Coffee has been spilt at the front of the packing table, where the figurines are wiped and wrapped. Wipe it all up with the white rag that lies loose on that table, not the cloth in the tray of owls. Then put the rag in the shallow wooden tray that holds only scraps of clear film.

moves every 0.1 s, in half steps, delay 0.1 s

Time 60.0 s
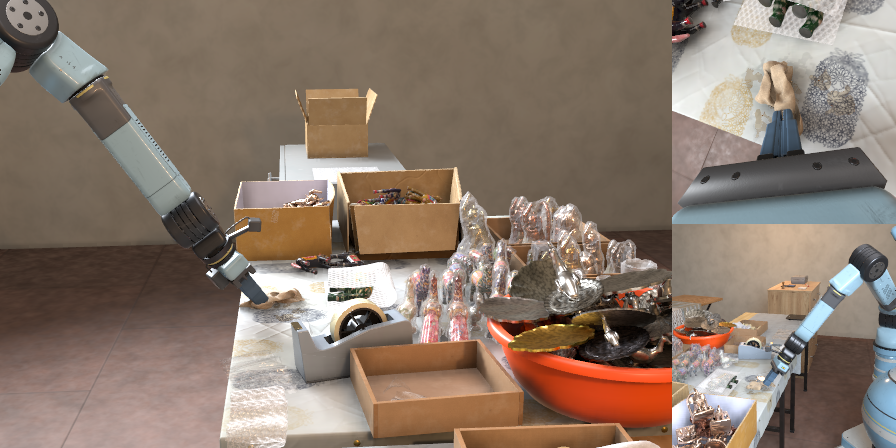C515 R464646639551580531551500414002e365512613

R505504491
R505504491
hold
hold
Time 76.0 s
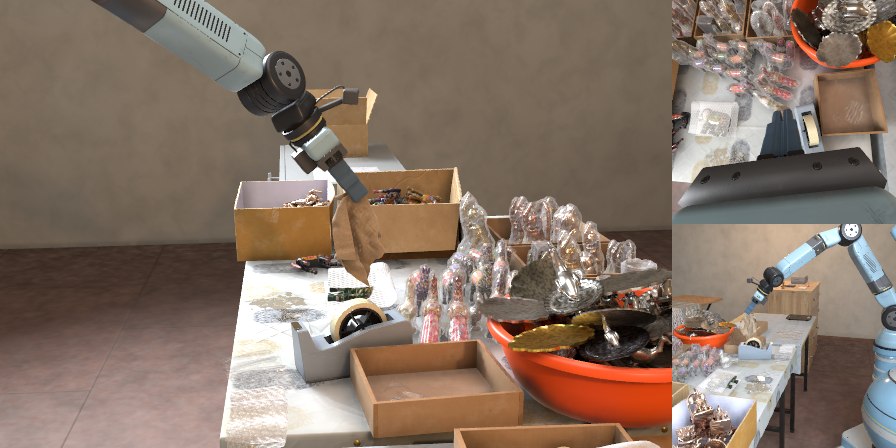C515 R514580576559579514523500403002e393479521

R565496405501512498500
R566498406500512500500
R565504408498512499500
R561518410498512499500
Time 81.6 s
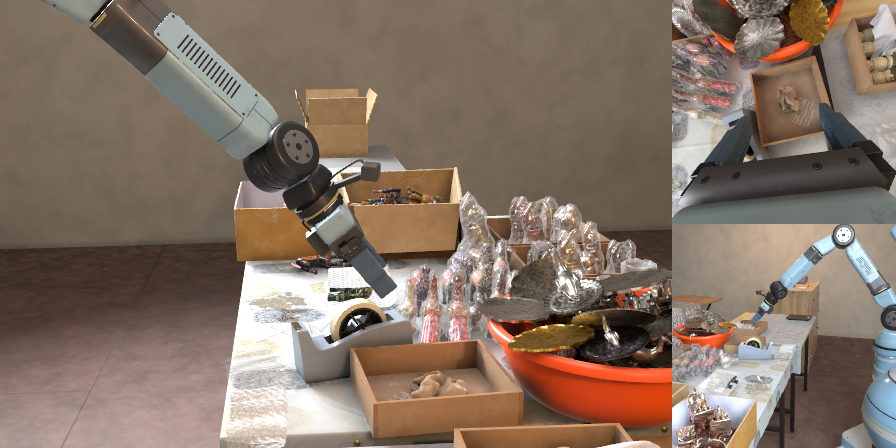C515 R519601535561579505508500400094e399484513

hold
hold
hold
hold
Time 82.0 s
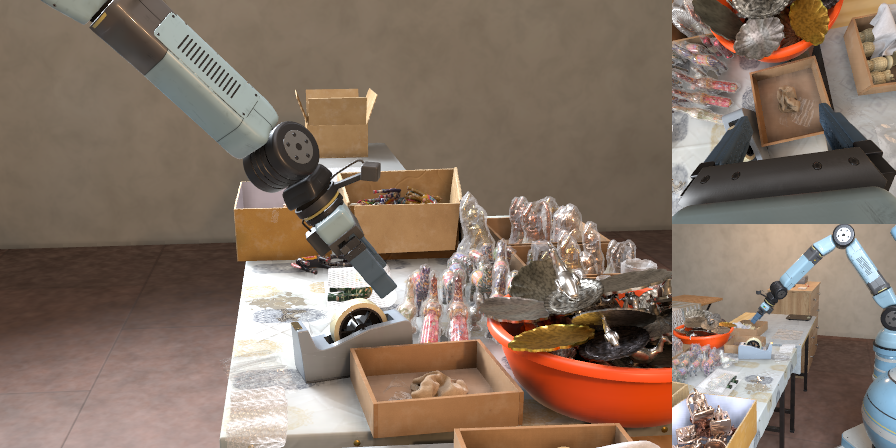C515 R519601535561579505508500400094e399484513

hold
hold
hold
hold
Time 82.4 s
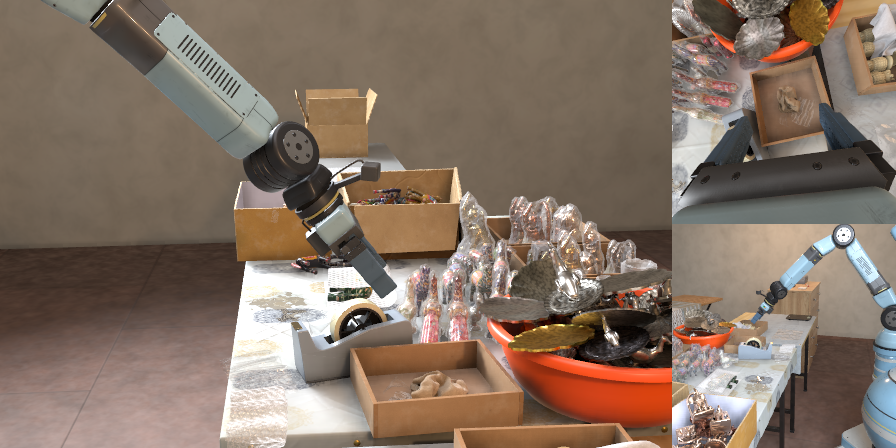C515 R519601535561579505508500400094e399484513

done
